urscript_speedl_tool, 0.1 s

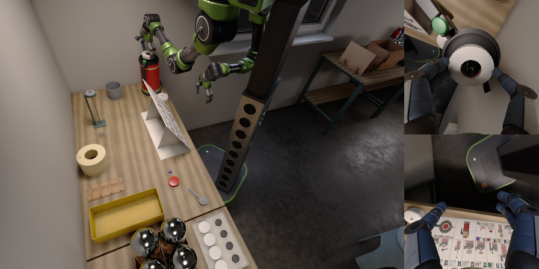R 100 872 1113, 0 100 0, 64 0 -77, 92, tips 0 -55 146, 12 54 147, -12 54 147. L -279 739 1355, 0 100 0, -68 0 73, 75, tips 0 46 145, 12 -47 147, -12 -46 147. Base. Camera 1041, 8 74 67, 99 -11 0

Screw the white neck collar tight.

speedl(in_tool([0.000, 0.000, 0.000, 0.00, 0.00, 0.00]), a=5) # right
rq_move(69) # right
set_thumb([0.000, 0.000, 0.000]) # right
set_index([0.000, 0.000, 0.000]) # right
set_middle([0.000, 0.000, 0.000]) # right
speedl(in_tool([0.000, 0.000, 0.000, -0.02, 0.08, 0.00]), a=5) # left
rq_move(99) # left
set_thumb([0.000, 0.021, -0.010]) # left
set_index([0.000, -0.021, -0.010]) # left
set_middle([0.000, -0.021, -0.010]) # left
set_base([0.000, 0.000, 0.00])
